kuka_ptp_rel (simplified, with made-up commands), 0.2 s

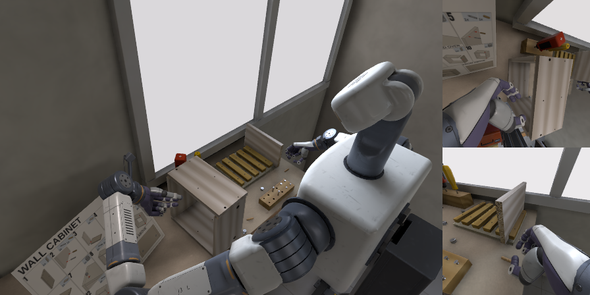R joints -3 56 -9 66 120 -46 -40, 466 -482 46, 4 56 -83, 100 1 6, 7, tips 17 31 106, 18 63 107, 6 43 74, -10 40 66, -21 39 60. L joints 39 49 -34 95 97 -91 73, 480 188 271, -52 -79 -31, -50 -1 86, 36, tips 15 -21 124, 24 -73 126, 7 -73 125, -10 -40 66, -22 -39 59. Torso joints 918. Base. Camera -71 545 1031, 54 -55 -64, -69 -73 4

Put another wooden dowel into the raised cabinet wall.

R: PTP_REL {A1 1.85, A2 -0.84, A3 -2.45, A4 -1.71, A5 -2.73, A6 1.22, A7 2.21}
L: PTP_REL {A1 -1.56, A2 -0.40, A3 0.28, A4 -0.50, A5 1.68, A6 1.33, A7 6.43}
